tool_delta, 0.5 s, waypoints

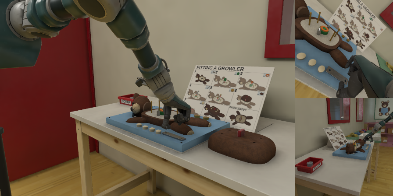R 91 272 773, -1 100 -1, 74 1 68, 29, tips 16 17 107, 16 77 108, 6 43 74, -10 40 66, -21 39 60. Base. Camera 308, 0 20 98, 100 2 0

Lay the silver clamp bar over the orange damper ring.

R501501506500500500501t499500500i500500500m500500499r500500500l500500500 B500500500
